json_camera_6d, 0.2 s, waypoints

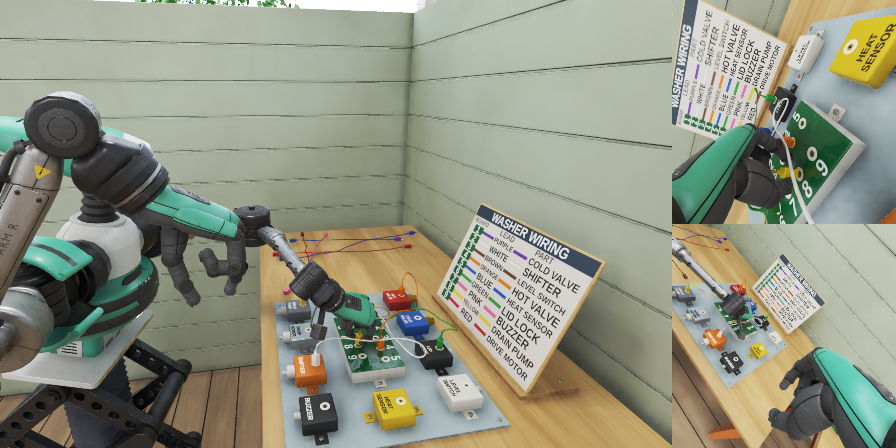R -146 77 455, 1 95 32, 84 -18 51, 15, tips 15 26 125, 15 68 125, 7 44 74, -10 40 66, -21 39 59. L 51 261 896, 0 72 69, -100 2 -2, 0, tips 12 -37 124, 27 -56 126, 7 -45 63, -10 -43 56, -22 -42 51. Base. Camera 594, 0 -95 -32
{"right": {"position": [-0.146, 0.077, 0.455], "rotation": [-0.537, -0.262, 0.802, 0.844, -0.179, 0.506], "gripper": 0.015, "thumb": [0.015, 0.026, 0.125], "index": [0.015, 0.068, 0.125], "middle": [0.007, 0.044, 0.074], "ring": [-0.010, 0.040, 0.066], "little": [-0.021, 0.039, 0.059]}, "left": {"position": [0.051, 0.261, 0.896], "rotation": [0.031, 0.691, -0.722, -1.000, 0.024, -0.020], "gripper": 0.000, "thumb": [0.012, -0.037, 0.124], "index": [0.027, -0.056, 0.126], "middle": [0.007, -0.045, 0.063], "ring": [-0.010, -0.043, 0.056], "little": [-0.022, -0.042, 0.051]}, "base": [0.000, 0.000, 0.000]}

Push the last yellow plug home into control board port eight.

{"right": {"position": [-0.147, 0.077, 0.454], "rotation": [-0.527, -0.267, 0.807, 0.850, -0.171, 0.499], "gripper": 0.015, "thumb": [0.015, 0.026, 0.125], "index": [0.015, 0.068, 0.125], "middle": [0.006, 0.044, 0.074], "ring": [-0.010, 0.040, 0.066], "little": [-0.021, 0.039, 0.059]}, "left": {"position": [0.051, 0.262, 0.897], "rotation": [0.033, 0.685, -0.728, -0.999, 0.016, -0.031], "gripper": 0.000, "thumb": [0.017, -0.054, 0.118], "index": [0.020, -0.037, 0.118], "middle": [0.007, -0.045, 0.063], "ring": [-0.010, -0.043, 0.057], "little": [-0.021, -0.041, 0.052]}, "base": [0.000, 0.000, 0.000]}
